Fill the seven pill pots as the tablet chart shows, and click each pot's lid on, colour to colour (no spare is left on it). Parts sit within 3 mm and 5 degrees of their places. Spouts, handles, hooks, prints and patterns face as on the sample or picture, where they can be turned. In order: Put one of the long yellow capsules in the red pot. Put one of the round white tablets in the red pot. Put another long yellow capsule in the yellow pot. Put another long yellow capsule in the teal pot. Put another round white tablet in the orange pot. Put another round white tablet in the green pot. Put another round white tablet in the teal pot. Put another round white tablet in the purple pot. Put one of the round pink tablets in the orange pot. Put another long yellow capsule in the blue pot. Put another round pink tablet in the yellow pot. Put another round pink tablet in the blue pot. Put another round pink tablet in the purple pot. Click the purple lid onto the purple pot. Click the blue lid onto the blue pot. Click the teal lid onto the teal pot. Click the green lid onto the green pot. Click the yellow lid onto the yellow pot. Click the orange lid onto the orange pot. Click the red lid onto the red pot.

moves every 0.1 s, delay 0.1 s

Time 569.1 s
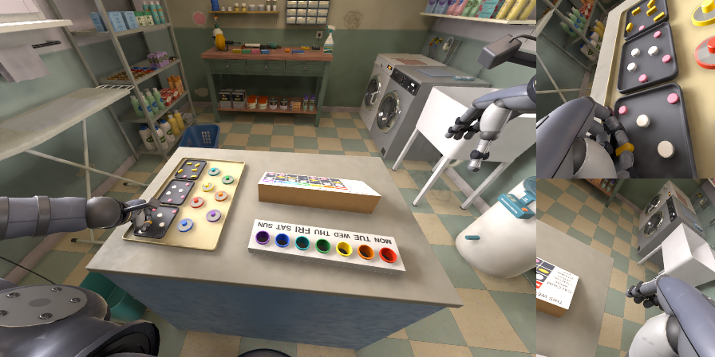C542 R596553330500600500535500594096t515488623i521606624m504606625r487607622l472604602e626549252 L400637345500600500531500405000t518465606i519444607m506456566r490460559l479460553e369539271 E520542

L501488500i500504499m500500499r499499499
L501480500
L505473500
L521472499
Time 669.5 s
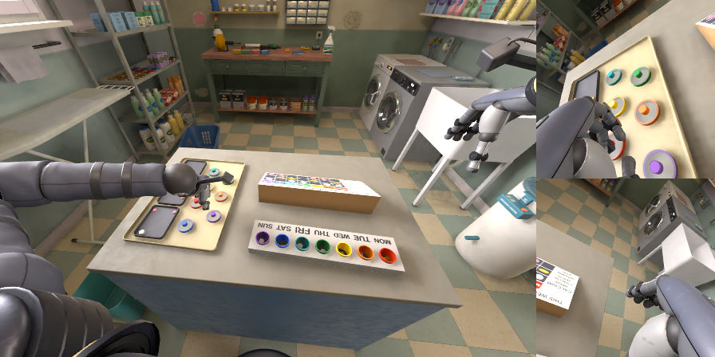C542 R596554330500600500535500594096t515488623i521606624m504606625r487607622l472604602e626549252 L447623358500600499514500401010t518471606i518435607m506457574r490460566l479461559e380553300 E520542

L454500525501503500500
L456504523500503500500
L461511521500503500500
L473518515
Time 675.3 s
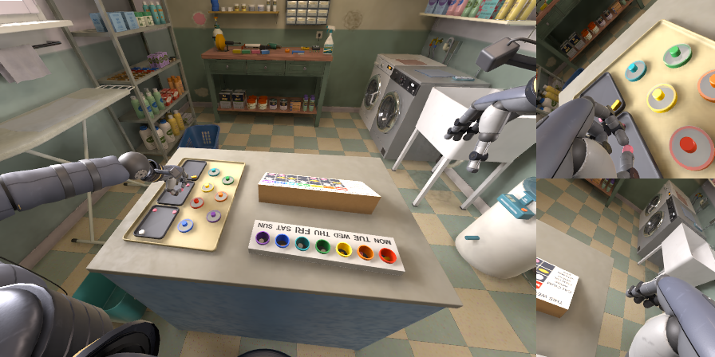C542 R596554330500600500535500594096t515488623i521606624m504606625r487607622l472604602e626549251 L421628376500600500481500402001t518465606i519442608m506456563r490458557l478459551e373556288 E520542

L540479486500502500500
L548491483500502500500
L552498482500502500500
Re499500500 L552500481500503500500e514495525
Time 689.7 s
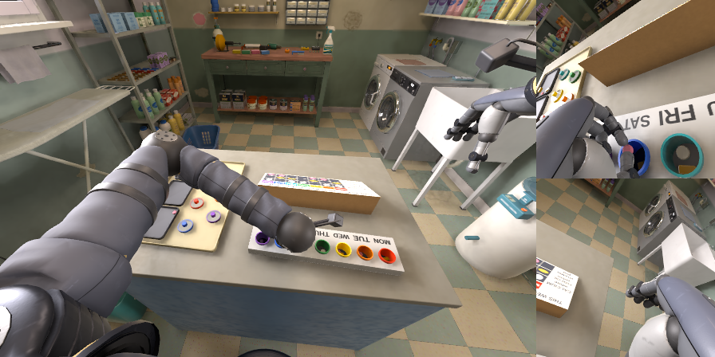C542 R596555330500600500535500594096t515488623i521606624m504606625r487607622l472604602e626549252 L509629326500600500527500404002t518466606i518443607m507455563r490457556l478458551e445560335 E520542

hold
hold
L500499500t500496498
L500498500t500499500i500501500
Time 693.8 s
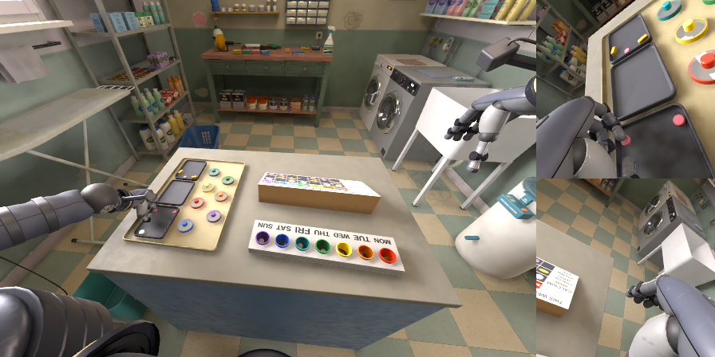C542 R596554330500600500535500594096t515488623i521606624m504606625r487607622l472604602e626549252 L400637356500600500509500400011t518471606i518435607m507456574r490460566l479461559e366560265 E520542

L501501487
L501501487e499505487
L501501487i500499502
L502500488
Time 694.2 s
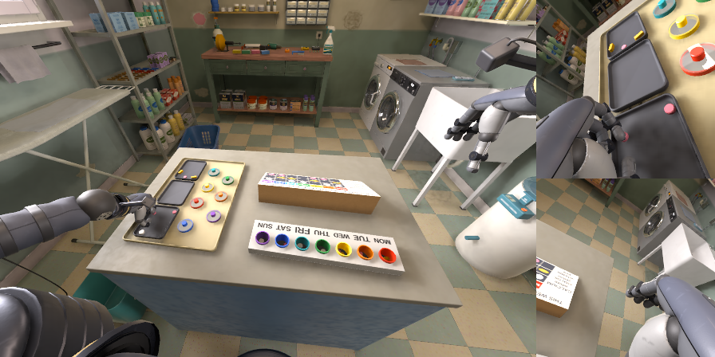C542 R596554330500600500535500594096t515488623i521606624m504606625r487607622l472604602e626549252 L401637350501600500509500400011t518471606i518435607m507456574r490460566l479461559e365561259 E520542

L501493493
L500487500499499500500
L499488508500498500500
L500492512i500500499
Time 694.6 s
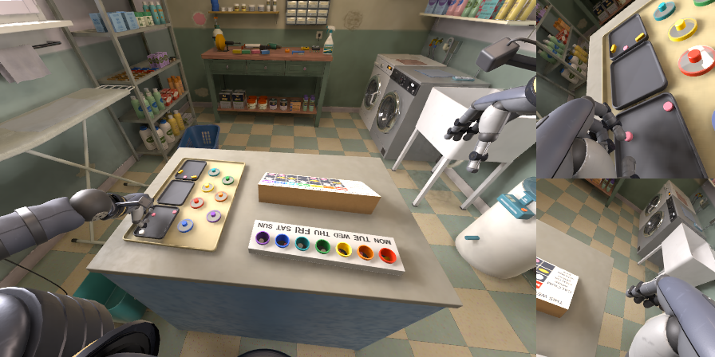C542 R596554330500600500535500594096t515488623i521606624m504606625r487607622l472604602e626549252 L401633349501600500510500401011t518471606i518434609m507456574r490460566l479461559e365561257 E520542

L500496509
L500499504
hold
hold
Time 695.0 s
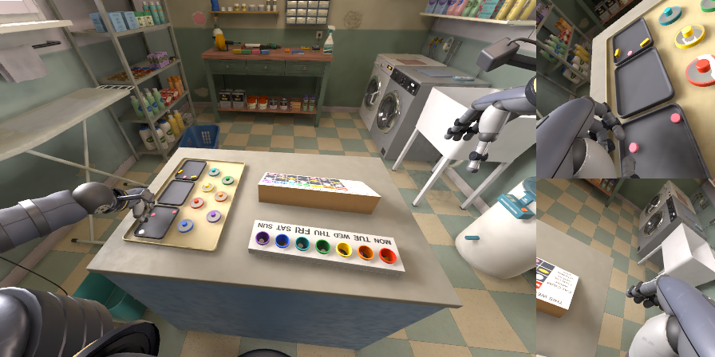C542 R596554330500600500535500594096t515488623i521606624m504606625r487607622l472604602e626549252 L401632352500600500511500401011t518471606i518434608m507456574r490460566l479461559e365561259 E520542

L500501501500505500500
L500502503500512500500
L499503504500516500500
L499504505500518500500
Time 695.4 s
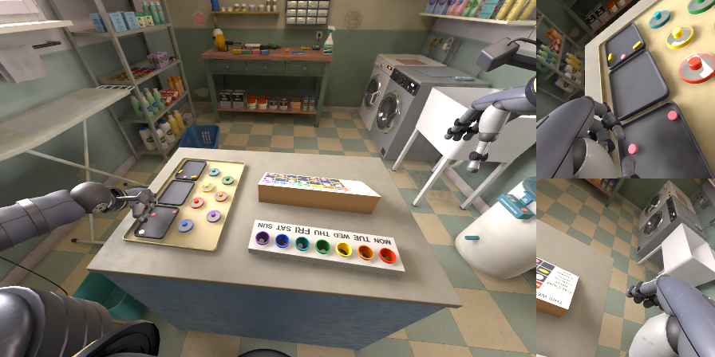C542 R596554330500600500535500594096t515488623i521606624m504606625r487607622l472604602e626549252 L401633353500600500500500400011t518471606i518434608m507456574r490460566l479461559e365560260 E520542

L500506504500519500500e500497504
L500507503500519500500e500499504
L500507502500517500500
L500507500500515501500
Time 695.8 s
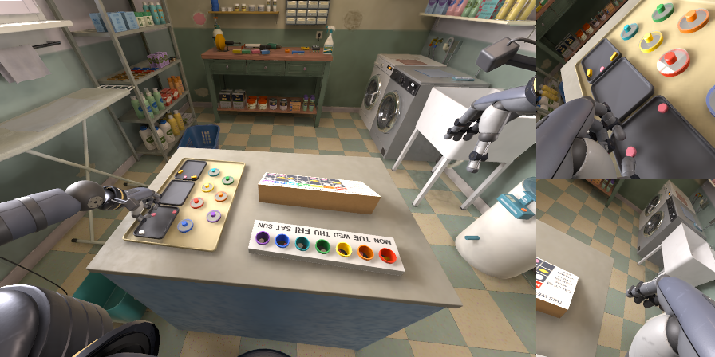C542 R596554330500600500535500594096t515488623i521606624m504606625r487607622l472604602e626549252 L401636354501600500470500405011t518471606i518434608m507456574r490460566l479461559e366558263 E520542

L500506500501510500500
L500506499500505500500
L500505499
L500505499
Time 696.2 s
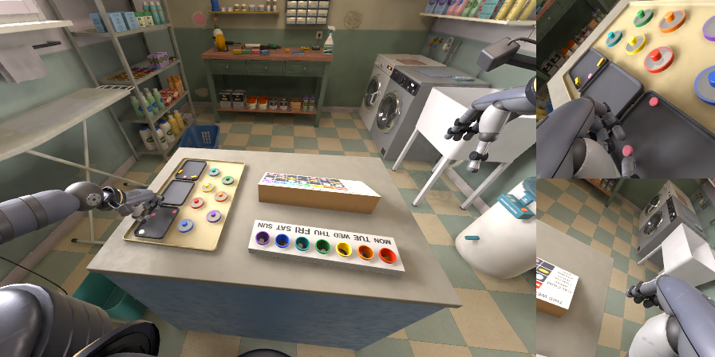C542 R596554330500600500535500594096t515488623i521606624m504606625r487607622l472604602e626549252 L401637355500600501460501408011t518471606i518435607m507456574r490460566l479461559e366558264 E520542

L499505500i500500501
hold
Li499498501
hold
Lt500496500i500503501
Lt499495500i500504501
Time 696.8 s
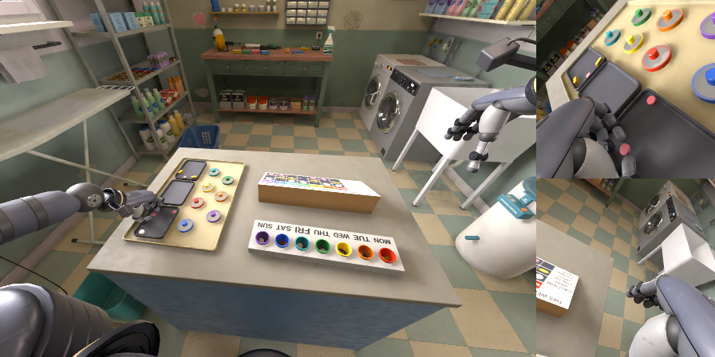C542 R596554331500600500535500594096t515488623i521606624m504606625r487607622l472604602e626549252 L401638355500600500460500408010t518471606i518437607m507456574r490460566l479461559e366558264 E520542

hold
Lt500497500i501505500
Lt500498500i500505500
Lt500498500
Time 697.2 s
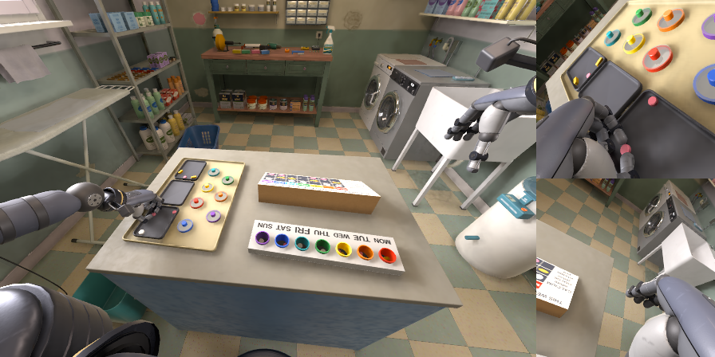C542 R596554330500600500535500594096t515488623i521606624m504606625r487607622l472604602e626549252 L401638355500600500460500408003t518467606i518442607m507456574r490460566l479461559e366558264 E520542

Lt500501499i500500499m500500499
Lt501498498i501502498m500500497r500500497l500500498
Lt501497498
Lt501496498i501504499m500500497r500500497l501500497
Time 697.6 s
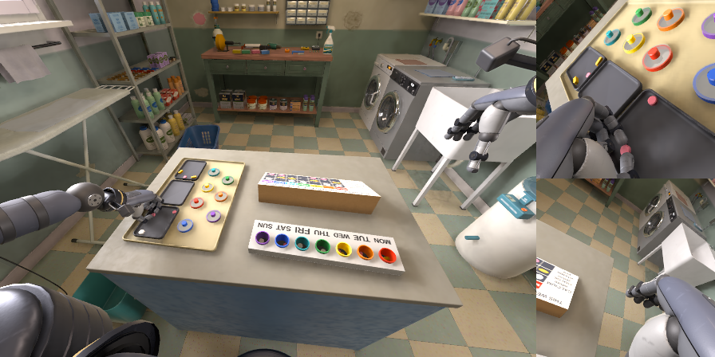C542 R596554330500600500535500594096t515488623i521606624m504606625r487607622l472604602e626549252 L401638355500600500460500408002t518467606i519442607m507456573r490460565l479461558e366558264 E520542

Lt500497499m500500497r500500497l501499497
Lt500497499m500500497r500500497
Lm500500497r500500497l500500498
L500501499m500500497r500500497l500500498
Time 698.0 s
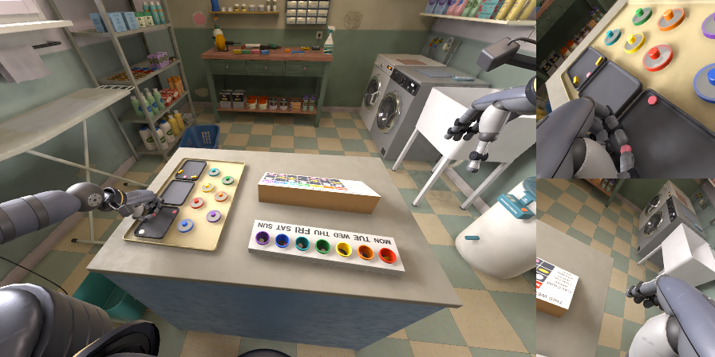C542 R596554330500600500535500594096t515488623i521606624m504606625r487607622l472604602e626549252 L401638355500600500460500408002t518466606i519442607m507456569r490460561l479460555e366558265 E520542

L500498499
L500495499m500500497r500499497l500499498
L500492500
L500488500m500500497l500499498
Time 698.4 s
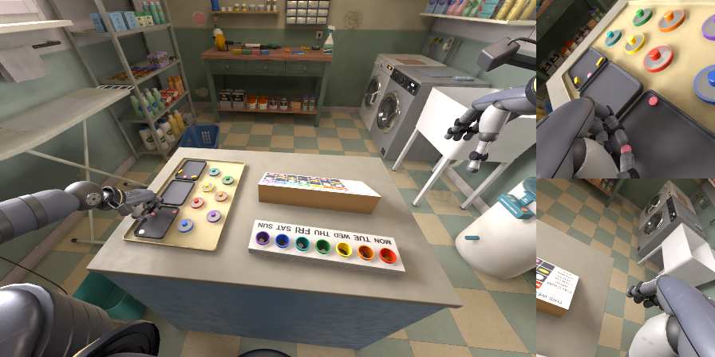C542 R596554330500600500535500594096t515488623i521606624m504606625r487607622l472604602e626549252 L401637354500600500460500408002t518466606i519443608m507456566r490459558l479460553e366558264 E520542

L501481500
L503475499i500504498m500499498r500499499l500499499
L515472497500498500500
L530474495500495500500
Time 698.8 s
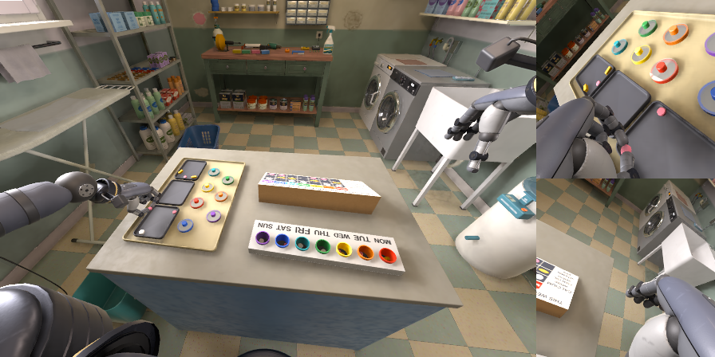C542 R596554330500600500535500594096t515488623i521606624m504606625r487607622l472604602e626549252 L404626354500600500462500408002t518466606i518443607m507455563r490458557l478458551e366557260 E520542

L543483493500493500500r499499499e501502506
L550493492500492500500e502503515
L553499491500491500500
L553500491500491500500
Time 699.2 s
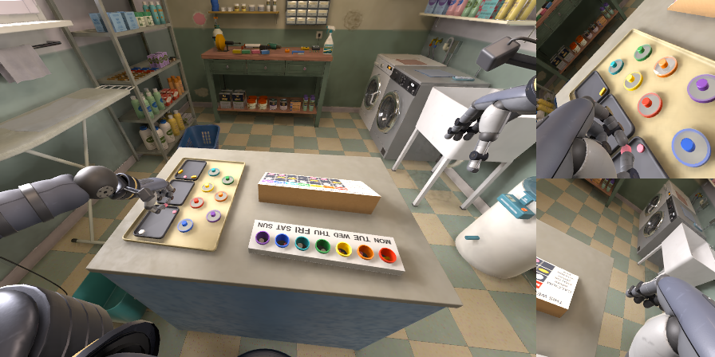C542 R596554330500600500535500594096t515488623i521606624m504606625r487607622l472604602e626549252 L421622351500600500471500404002t518466606i518443607m507455563r490458556l478458551e366558263 E520542

L552500491500490499500
L552500491500489499500
L552500490500489500500
L553500489500489500500
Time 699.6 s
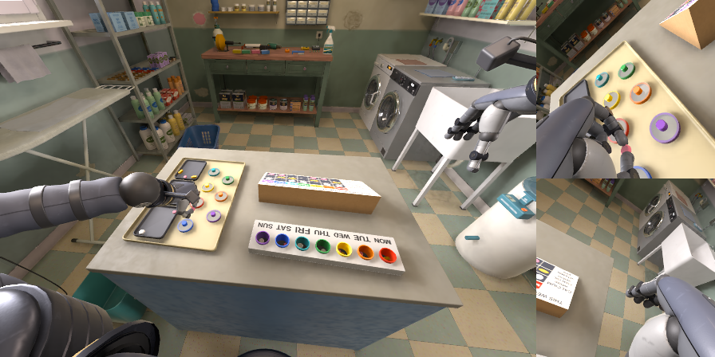C542 R596554330500600500535500594096t515488623i521606624m504606625r487607622l472604602e626549252 L443622347500600500485500401002t518466606i518443607m507455563r490458556l478458551e370556280 E520542

L552500488500488499500e536493564
L552500487499488499500e545493564
L551500485499489500500e554496561
L550501483500490500500e560498555
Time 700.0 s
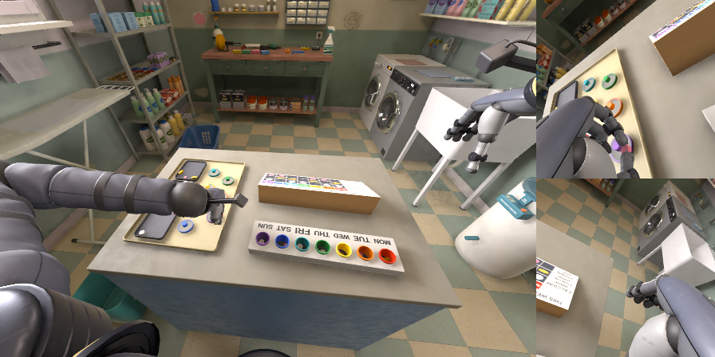C542 R596555330500600500535500594096t515488623i521606624m504606625r487607622l472604602e626549252 L466623341500600500502500400002t518466606i518443607m507455563r490458556l478458551e385554306 E520542

L550500481500490500500
L548501479500490500500
L543505480500492500500
L535510483499493500500e553511520
